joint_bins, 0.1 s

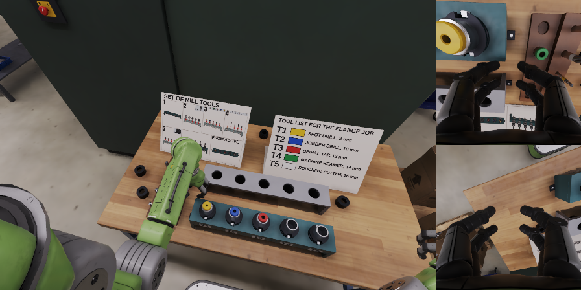R joints 52 -9 73 45 125 142 -1, 353 -543 239, 0 1 -100, 28 96 1, 40, tips 19 -28 147, 18 28 147, -18 28 146, -18 -28 146. L joints -2 -25 63 61 44 -124 -45, 447 184 129, -1 -1 -100, -1 100 -1, 28, tips 18 22 147, 18 -22 147, -18 -22 146, -18 22 146. Torso joints 843. Base. Camera 106 15 883, 60 13 -79, 21 -98 0

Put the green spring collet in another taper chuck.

128 128 128 128 128 128 128 81 128 128 128 128 128 128 128 128 128 128 128 128 139 128 122 130 125 133 113 57 128 128 128 128 128 128 128 128 128 128 128 128 128 128 128 128
